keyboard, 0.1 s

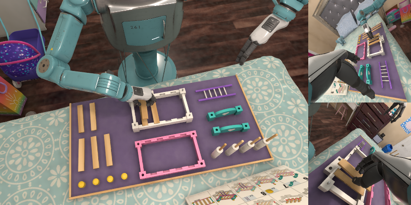R -70 767 382, -1 100 0, 99 1 17, 20, tips 15 29 124, 23 64 125, 6 64 125. L 324 588 492, 0 100 0, 73 0 68, 96, tips 15 12 123, 24 -105 124, 6 -106 125. Base. Camera 876, -3 89 45, 100 3 0

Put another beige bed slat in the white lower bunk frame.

R> d23 f3 w1 x15
